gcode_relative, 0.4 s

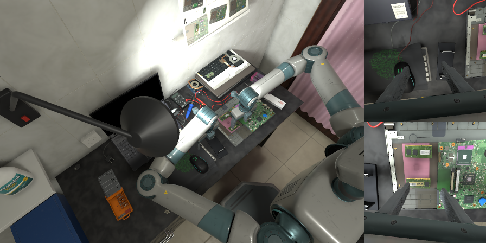R 496 -169 54, -1 0 -100, -19 -98 0, 78. L 523 76 119, 0 0 -100, 0 -100 0, 80. Base. Camera 243 392 1131, 39 -27 -88, -64 -76 -5

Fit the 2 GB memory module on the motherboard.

T1 G91 G1 X3.3 Y10.9 Z0.0 A0.0 B-0.1 C4.9 S77.8
T2 G91 G1 X0.0 Y0.4 Z0.0
